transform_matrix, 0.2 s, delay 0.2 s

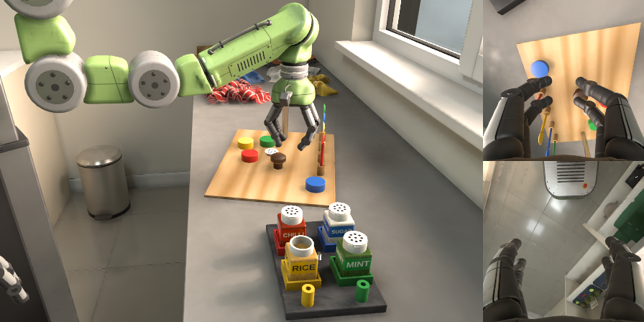R 383 -68 137, 0 0 -100, 0 100 0, 126, tips 18 -74 147, 18 74 147, -18 74 147, -18 -74 147. L 274 619 118, 1 0 -100, -87 -49 -1, 36, tips 18 26 147, 18 -26 147, -18 -26 147, -18 26 146. Base. Camera 869 -15 508, -69 56 -46, 64 77 -2
right matrix: -1.000 -0.001 0.000 0.383 -0.001 1.000 -0.001 -0.068 0.000 -0.001 -1.000 0.137; gripper: 0.126; thumb: 0.018 -0.074 0.147; index: 0.018 0.074 0.147; middle: -0.018 0.074 0.147; ring: -0.018 -0.074 0.147
left matrix: 0.489 -0.872 0.011 0.274 -0.872 -0.489 -0.005 0.619 0.010 -0.008 -1.000 0.118; gripper: 0.036; thumb: 0.018 0.026 0.147; index: 0.018 -0.026 0.147; middle: -0.018 -0.026 0.147; ring: -0.018 0.026 0.146
base: 0.000 0.000 0.000

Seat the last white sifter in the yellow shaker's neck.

right matrix: -1.000 -0.001 -0.001 0.383 -0.001 1.000 -0.002 -0.068 0.001 -0.002 -1.000 0.137
left matrix: 0.318 -0.948 0.000 0.175 -0.948 -0.318 -0.002 0.668 0.002 0.000 -1.000 0.100; thumb: 0.018 0.025 0.147; middle: -0.018 -0.026 0.146; ring: -0.018 0.025 0.147
